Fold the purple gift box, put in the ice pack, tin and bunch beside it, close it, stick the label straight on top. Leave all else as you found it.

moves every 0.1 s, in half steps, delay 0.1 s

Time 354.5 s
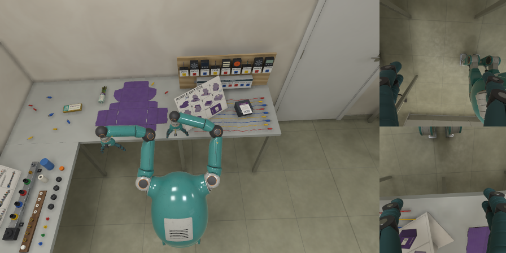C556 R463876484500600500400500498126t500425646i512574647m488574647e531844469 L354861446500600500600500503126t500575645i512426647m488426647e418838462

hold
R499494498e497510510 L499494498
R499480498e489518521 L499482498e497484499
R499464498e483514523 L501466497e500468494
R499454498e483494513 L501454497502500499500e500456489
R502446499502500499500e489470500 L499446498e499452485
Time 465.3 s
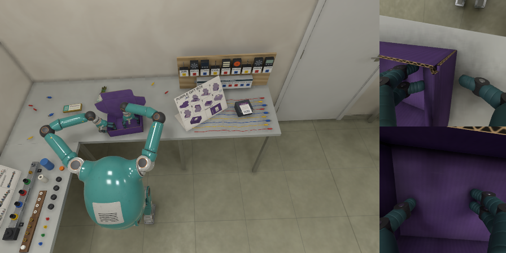C556 R365906529499600499405499468087t500447645i512551647m488552647e432842498 L324902513536593506408537485048t500529632i512460646m488469631e238845474

Rt500506501 L492502503503500490500t500489495i500514498m500514495
L490502502500500489500t500495496m500512496
Ri500497501 L488504502500500489500t500489493i500513481m500522494
L486506503500498489500i500512481
L488506502502498493500t500491496i500509484
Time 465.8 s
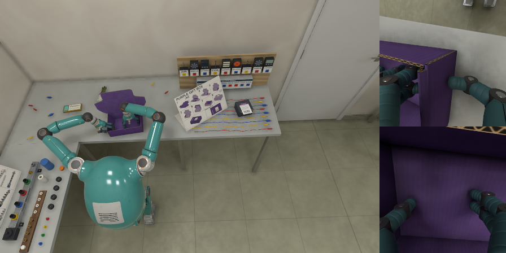C556 R365906529499600499405499468087t500448645i512550647m488552647e432842498 L324903512545589507412545486020t500514625i512477638m488477631e233847470

Rt500505501i500498501 L490504502501500497500t500489496i500506493m500523491
L492506503i500504498
L492508503m500522490
Li500503500m500521489
Ri500499501 Li500502500m500521488
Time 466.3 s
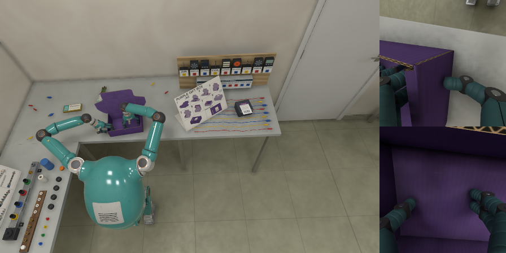C556 R365906529499600499405499468087t500447645i512550647m488552647e432842498 L323903512546588508413547486011t500509624i512480631m488482632e232848469

Li500501500
Lt500491495i500503500m500523487
Ri500500501
Rt500505501 Li500502501m500523486
hold
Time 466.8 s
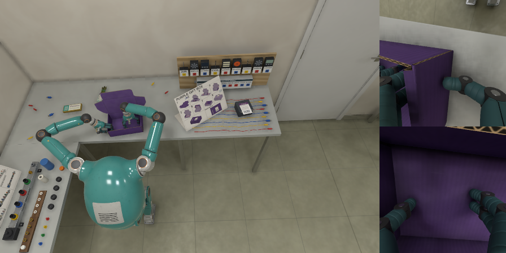C556 R365906529499600499405499468087t500447645i512550647m488552647e432842498 L323903512546588508413547487010t500509624i512481632m488483631e232848469

Ri500501500 L497508503
L497512503
Rt500504501m500499500 L497518503t500492496i500500499m500522485
L497522503t500495500i500506493m500520489
Ri500502500 L499524503t500496501
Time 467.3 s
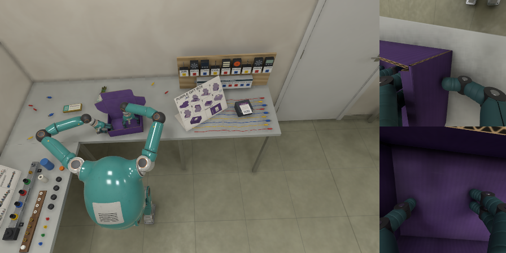C556 R365906529499600499405499468087t500447645i512550647m488552647e432842498 L322904512547588508413547487007t500507622i512481632m488484630e232848469

L499528503i500502497m500521489
L497532503i500503497m500518495
L497532503
Ri500503501 L499532503
L499530503
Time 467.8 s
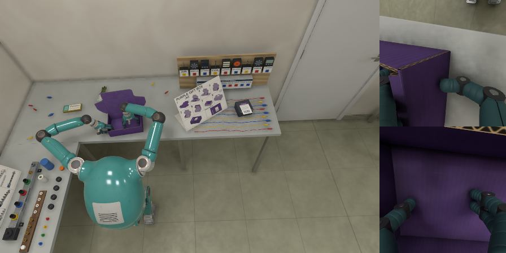C556 R365906529500600500405499468087t500447646i512550646m488552646e432842498 L322906512547588509413548487005t500505619i512481628m488484632e232849469

L499534503
Ri500504501m500499501 L499536503
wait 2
L499536503t500500506m500517492
Ri500505500 L499538503t500501507i500503499m500516493
Rm500499501 L499540503t500502507i500502499
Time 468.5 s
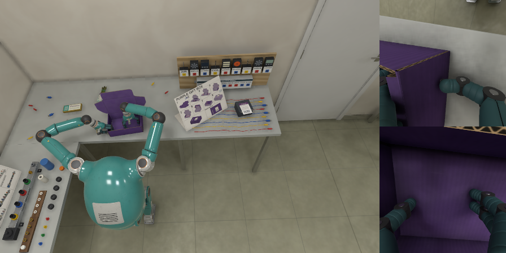C556 R365906529499600499405499468087t500447646i512550647m488552647e432842498 L322906512547588510413548487005t500505619i512481628m488484632e232849469

Rt500503501 L499542503m500515494
Lt500502507
Ri500506500 Li500501500m500514494
hold
hold
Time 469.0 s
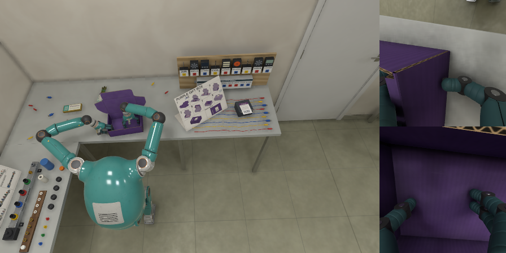C556 R365906529499600500405499468087t500447646i512551647m488552647e432842498 L323907513547588510413547487008t500507622i512481628m488484631e232849469

Lm500513495
hold
Ri500506500 L498540501
L498542501
L498544501
L496546501
Rt500503501i500502500 L498546505
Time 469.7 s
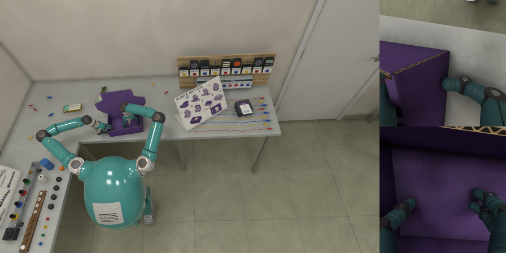C556 R365906529499600500405499468089t500447646i512555647m488552647e432842498 L323907513546588510413547488008t500508622i512481628m488484631e232849470

Ri500500501m500499501
Ri500499500 L497546499
Ri500500501m500498500 L498544494
Rt500508500i500495500m500495500 L499544496
Rt500513500i500491501m500491501 L497544499
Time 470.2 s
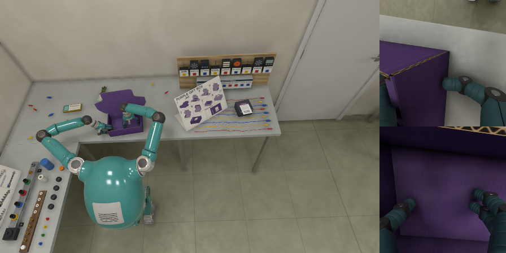C556 R365906529500600500405500468090t500447646i512556647m488551646e432842498 L323907513546588510413547487009t500508623i512481628m488484631e232849470

Rt500515500i500489501m500489501 L498544501
Rt500514500i500490501m500491501
Rt500512501i500492501m500492501
Rt500508501i500494501m500495501
Rt500505501i500496501m500498501
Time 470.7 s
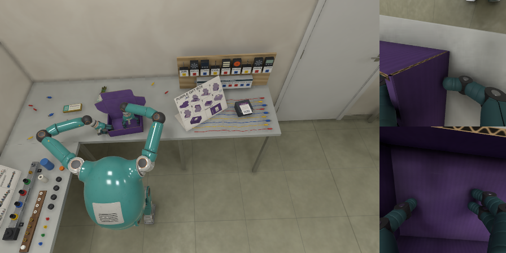C556 R365906529499600500405499468085t500449645i512553647m488549646e432842498 L323907513546588510413547487009t500509623i512481628m488484631e232849470

R505530502t500508500m500495500 L498540501
R505516502t500513500i500491500m500491500 L498532501t500499502i500501500
R504496505t500515500i500489500m500488500e495490498 L498526501i500500501
R502466506t500514500i500489500
R498430505t500510499i500492500m500491500 Lm500512496
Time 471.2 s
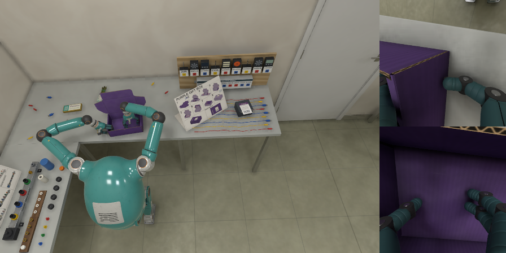C556 R366903529500600498405499468063t500462645i512544647m488540646e432840497 L323907513546588509413547487009t500509624i512480629m488485631e232849470

R500406504t500509497i500492499m500492497 L498526501i500500499
R502404506498502501500t500493497i500499496m500503496e489460483
R501444504t500495493i500493486m500497486e493474488
R501486502t500501488i500493485m500496486
Rt500507488i500491489m500492490
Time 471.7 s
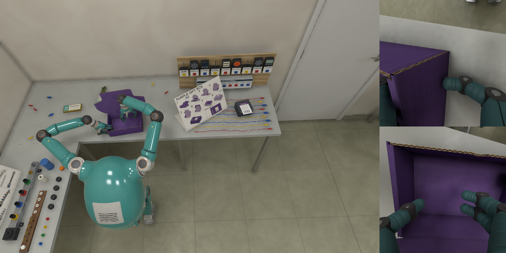C556 R366885529499600497405499469051t500464638i512533635m488532634e430833494 L323907513547588509413547487009t500509624i512480628m488485632e232850469

R500502504t500507492i500491495m500491496 L499502503500500500500
Ri500492499m500494499
Rt500502499m500495500
Rt500504500
R500502500t500498502i500498500m500497500
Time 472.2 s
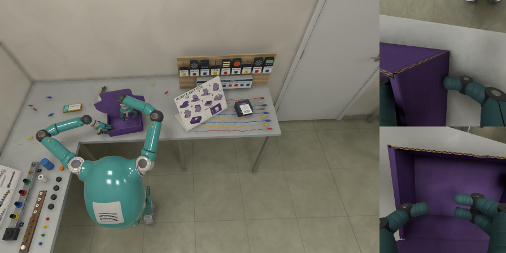C556 R366885530499600497405499469034t500472629i512523631m488523631e430833494 L322907513546588510413547488010t500510625i512480628m488486633e232849469

R502500499500502500500t500503499i500496499m500496499
R515482501496512506500t500503500i500500499m500499500 L503508501
R529460504490522512500t500504498i500499499m500499499 L503512501
R538450505487526516500t500503500i500502500m500502500 L502514499497500499500
R538450505487528516500i500501501 L502518499
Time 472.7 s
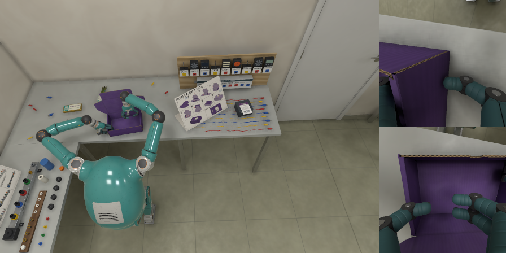C556 R371878530491599492402490483029t500475629i512521630m488521630e436832492 L322907513547588510413547487010t500510625i512480628m488486632e232850469

R538452505488530513500 L502520499
R541452506486530514500e529492481 L502522499497500499500
R552452508482538520500e540496477
R567454509476550526500e556506473
R576456510472554527500
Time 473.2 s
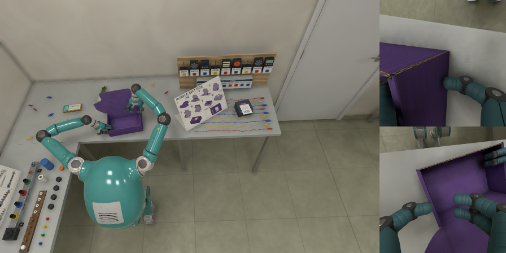C556 R384864531469594483406473521029t500476629i512522631m488523630e447832486 L322907513547588510413548488010t500510624i512480628m488486632e231850469

R576456510470556528500
R573456512470556528500
R569458515472554527500
R556458524470554528500
R539460537468554529500
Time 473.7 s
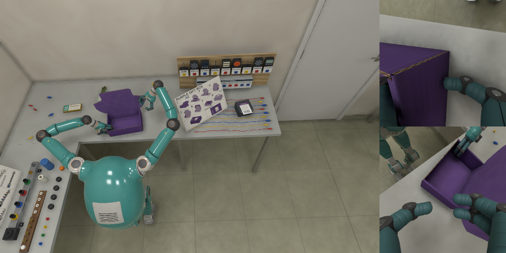C556 R402851535436575484440464572029t500476629i512522631m488523630e460837479 L322907513547588510413548488010t500510624i512480628m488486632e231850469

R516462556466552530500e499526515
R497462572465550532500e482532537
R482468583462548531500e466532547
R470468586464546530500e460528547 L501522497
R455476568473536525500e469524533
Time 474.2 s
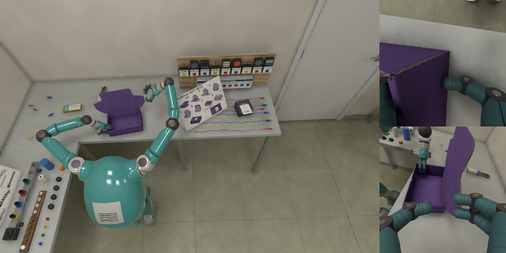C556 R401840554414551499489484598029t500476629i512522631m488523630e454844488 L322907513547588510413548488010t500510624i512480628m488486632e231850469

R441486541482524515500e482522520
R437492515490514508500e496522512
R442498500e502518506
R467500497e501510502
R487502500
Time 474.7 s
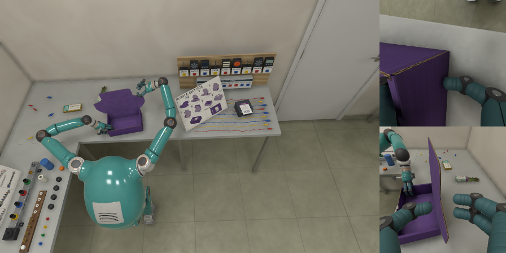C556 R387837558410544505502492600029t500476629i512522631m488523630e452848492 L322907513547588510413548488010t500510624i512480628m488486632e231850469

R498502501
hold
R499502503
R484502502500498500500
R466502500
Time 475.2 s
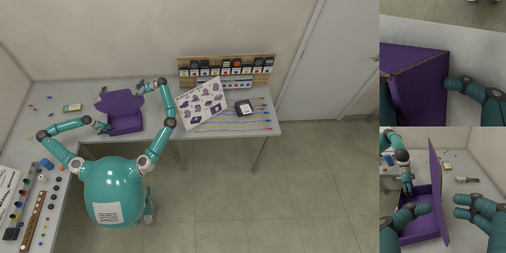C556 R385838558410544505501492600029t500476629i512522631m488523630e451849492 L322907513547588510413548488010t500510624i512480628m488486632e231850469

R457500499502498499500
R457500499
R457502499503498501500
R459502498
R474502499500498500500
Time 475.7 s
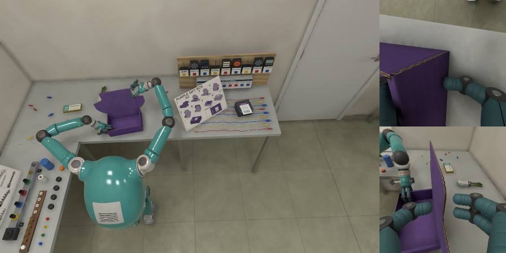C556 R373838557410544504500490600029t500476629i512522631m488523630e448849494 L322907513547588510413548488010t500510624i512480628m488486632e231850469

hold
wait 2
R499502503
Rt500505500i500495500m500495500
hold
Ri500495500
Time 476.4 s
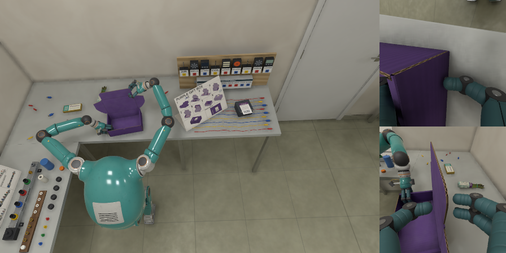C556 R372837557410544503499490600025t500479629i512520631m488521630e447849494 L322907513547588510413548488010t500510624i512480628m488486632e231850469

Rt500503500i500495500m500495500
Ri500495500m500495500
Rt500503500i500495500m500495500
Rt500503500i500495500m500495500
Rt500504500i500495500m500495500
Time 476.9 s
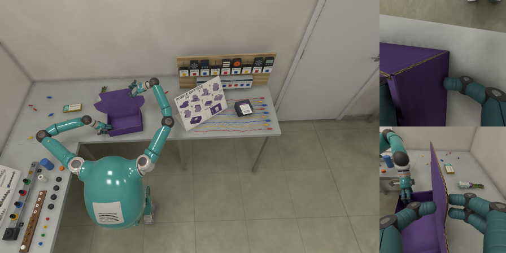C556 R372838557410544503499490600013t500483630i512513631m488514630e447849494 L322907513547588510413548488010t500510624i512480628m488486632e231850469

Rt500504500i500495500m500495500
Rt500504500i500495500m500495500
Rt500504500i500495500m500495500
Rt500504500i500496500m500495500
Rt500500499i500499499m500499500
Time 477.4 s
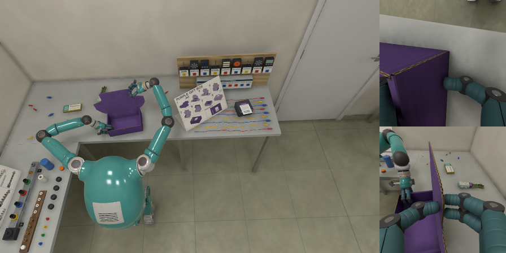C556 R372838557410544503499490600001t500489630i512507631m488507631e447849494 L322907513547588510413548488010t500510624i512480628m488486632e231850469

Rt500505496i500496497m500497497
Rt500511492i500491494m500492494
Rt500515489i500487492m500488492
Ri500488492m500489493
R501500504t500515490i500487492m500488493
hold
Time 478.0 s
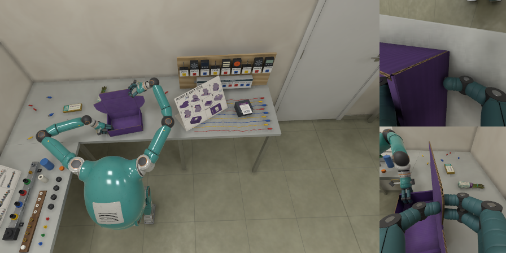C556 R372838557410544503499491600000t500490629i512505630m488506630e447849494 L322907513547588510413548488010t500510624i512480628m488486632e231850469

hold
Rt500515489
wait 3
R502500499506498500500
R502502493521492499500
R503504486538484499500e525504487
R506510481551476498500
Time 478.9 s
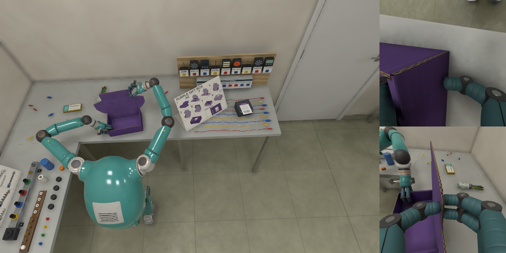C556 R372837555410544503494480598000t500490629i512505630m488505630e450850493 L322907513547588510413548488010t500510624i512480628m488486632e231850469

R506514476559472498500
R504520477561470497500
R501524480563470496500
R502528482564470495500
R501534485564470495500t500516488i500484490e524524489
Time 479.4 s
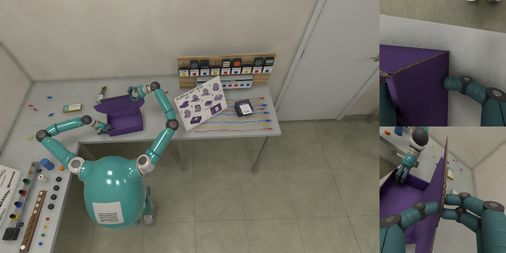C556 R374840548410543504471433568000t500489630i512508631m488503630e457856490 L322907513547588510413548487010t500510624i512480628m488486632e232850469

R501538491562468494500e515522494 L502522499497500497500
R500542496562468494500e509526501
R500542500562468494500m500490495e507530502
R499542503562470494500e505526502
R498540507562470494500e503526503
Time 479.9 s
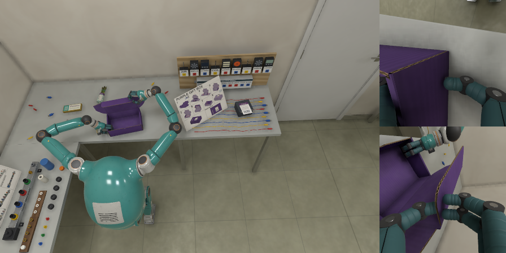C556 R374847545410543504458410509001t500489631i512507631m488506628e461862489 L322907513547588510413548487010t500510624i512480628m488486632e232850469

R498536507556470494500
R497532510545476494500t500518486i500486493
R498528507528484496500
R498522505511492496500
Rt500518484m500489497
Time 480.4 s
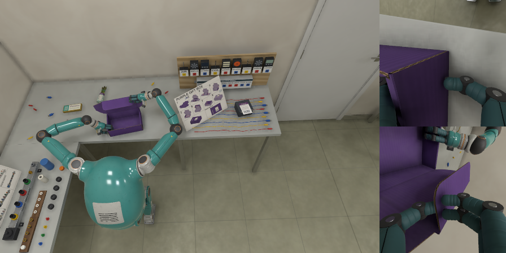C556 R374852545409542504459416464001t500488632i512506629m488506628e461867490 L322907513547588510413548487010t500510624i512480628m488486632e232850469

hold
hold
R500502504500500500500
hold
hold
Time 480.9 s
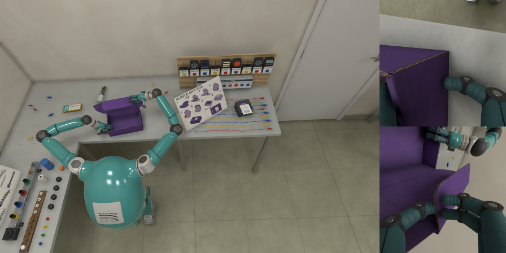C556 R374852546409541504460416462001t500488632i512506629m488505629e461867490 L322907513547588510413548487010t500510624i512480628m488486632e231850469

hold
Rt500519482i500488494m500490496
R499502503500500500500
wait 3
Rt500514489i500492497m500494498
Rt500503498i500498500m500498500
Rt500499500i500501500m500501500
Rt500498499i500502500m500502500
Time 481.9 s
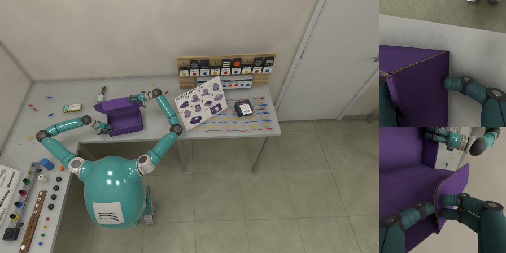C556 R374851546409541504461416463002t500487633i512506630m488505629e461867490 L322907513547588510413548487010t500510624i512480628m488486632e231850469

Rt500497499i500504500m500504500
Rt500495499i500506501m500507501
Rt500489499i500515501m500514501
Rt500487499i500518501m500517501
Rt500491499i500520500
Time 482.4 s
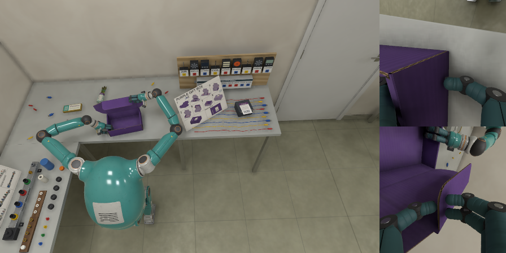C556 R374851546409541504460416463021t500478631i512517630m488516630e461867490 L322907513547588510413548487010t500510624i512480628m488486632e231850469

Rt500496499i500515499
hold
hold
Rt500500499i500499500m500501500
Ri500496501
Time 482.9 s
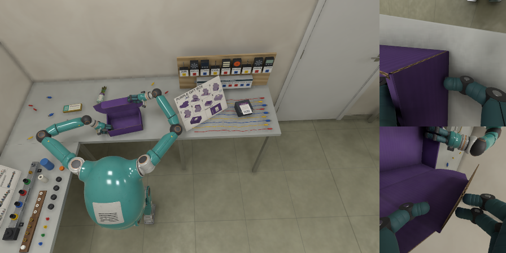C556 R374852546409541504460416463042t500472630i512536629m488526631e461867490 L322907513547588510413548487010t500510624i512480628m488486632e231850469

Ri500494501
Ri500493501
R500504504495502498500i500493501
R500506504481508494500i500493500
R499504503467514497500i500493500
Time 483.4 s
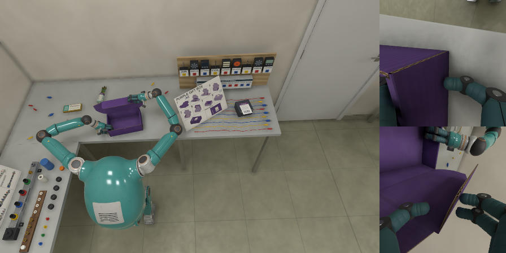C556 R374852546410543504458415469039t500472629i512530631m488526631e460866490 L322907513547588510413548487010t500510624i512480628m488486632e231850469

R501492502456520501500i500493499
R508482504448526502500i500494499
R517478506445528501500i500495499
R529478509445526501500e505472490
R543480514448524502500
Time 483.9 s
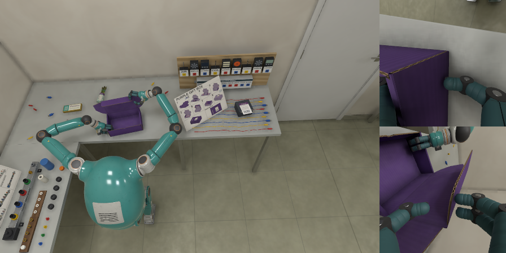C556 R378847546410544504458412521036t500472629i512524630m488526631e461861489 L322907513547588510413548487010t500510624i512480628m488486632e231850469

R554480519454522502500i500499500
R554484519462518501500i500502500
R546490515473514501500i500503500
R525496510i500503500
hold
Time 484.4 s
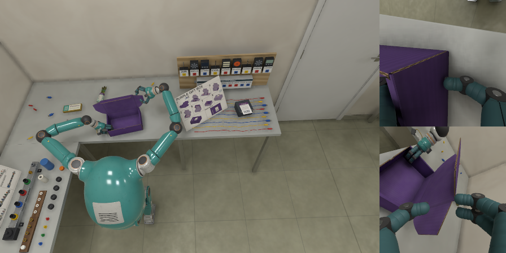C556 R390843550410544504465422552037t500472629i512525630m488526631e461858487 L322907513547587510413548487010t500510624i512480628m488486632e231850469

R499500503500500500500
hold
R501502502
R504504499500496496500t500495500i500506500m500506500 L504518499t500499501m500507497
R511506490507488485500t500491506i500514511m500514511 L504506500t500500501m500502499
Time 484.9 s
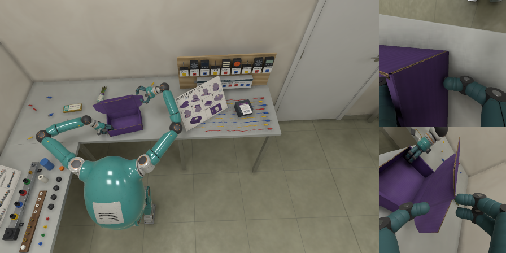C556 R390844549411545503463423552039t500471629i512527630m488527631e461857488 L322907513547587510413548487010t500510624i512480628m488486632e231850469

R520508478515480471500t500484514i500518515m500517515 L504494500t500501500i500499500m500499500
R529508464522472460500t500478515i500521513m500521513 L504484500t500502500i500497500m500497500
R534510453525466452500 L503476503t500503500i500496500m500496500
R534512449526464450500i500509502m500509502e491460493 L501480502t500506502i500494501m500493500
R533516445524464451500i500504501e501466485 L500488500t500516503i500486509m500484499
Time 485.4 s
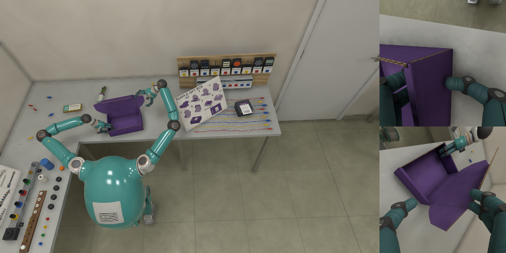C556 R399847539434575494426436522089t500447646i512552646m488552646e458849487 L323903513548588509414548487018t500514625i512476628m488482632e232849469

R532522437524464451500t500498499e513476478 Lt500519510i500484517m500478510
R530528425524466451500e526474467 Lt500524518i500473516m500478514
R526534414523466453500t500499500e540476451 Lt500524516i500475509m500479512
R522538404522468456500e543480444 L500494500t500522510i500485503
R521540401521470458500e540488447 L503476501501500502500t500515503i500496500m500490502
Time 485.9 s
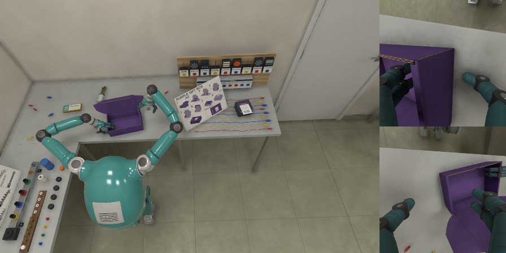C556 R407855518475597499405475484092t500445645i512554647m488554647e466842476 L323901513548587509414549487079t500543644i512444647m488451646e232849469

R519540406520472461500e532496459 L503460501499498509500t500514501i500502500
R515534420516474468500e522498468 L503442503500496523500i500502500
R511526438511480477500e515498477 L498432501501494538500t500501500
R507514468504490488500 L490426495503496548500
R502504493500498496500 L473428484505502547500
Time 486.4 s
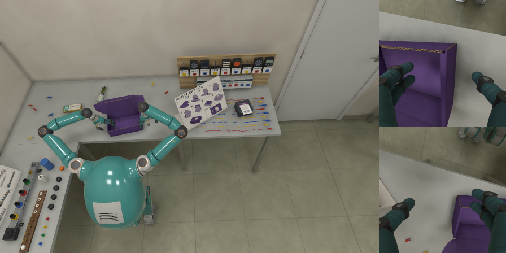C556 R412863499500599511407504463092t500445645i512554647m488554647e472842468 L322886513524597511405525484093t500556645i512446647m488446647e242838474

L450438469504516535500
L433448457501530521500
R497500499 L426454450500534513500
L428454450500534511500
L431454451500534511500e464500449
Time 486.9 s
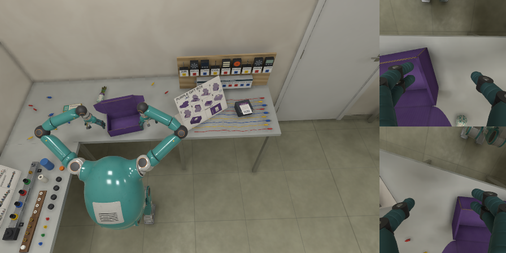C556 R412863499500599510407504463092t500445645i512554647m488554647e472842468 L304871501506599511400505508093t500556646i512446647m488446647e236834465

L434456454500534511500e467500452
L440462458500530511500
L454472468499522509500
L477486485498512505500
L495496498
